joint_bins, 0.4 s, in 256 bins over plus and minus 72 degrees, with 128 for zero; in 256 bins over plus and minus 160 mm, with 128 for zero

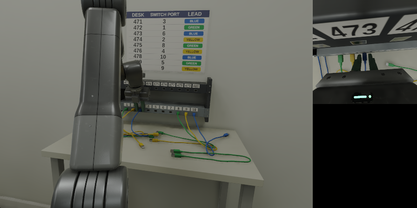R joints -37 34 79 -14 40 26, 616 299 908, 46 16 -87, 34 -94 1, 20. Torso joints 312. Base. Camera -145 -244 1144, 84 50 -22, 51 -86 3

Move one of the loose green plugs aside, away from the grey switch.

127 125 130 128 130 128 47 128 128 128 128
